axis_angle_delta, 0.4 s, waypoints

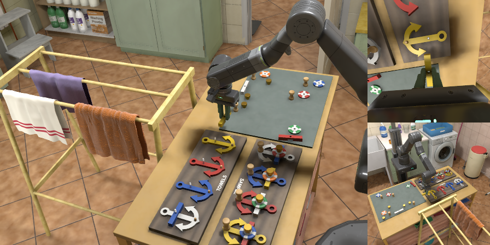R 677 -17 99, 0 0 -100, 100 -7 0, 15. Base. Camera 199 1127 1109, 39 -67 -64, -90 -41 -12

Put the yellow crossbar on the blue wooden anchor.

position: 0.3 14.7 0.2; rotation: 0.09 0.12 0.99 2.1; gripper: 0.9
base: 0.0 0.0 0.0
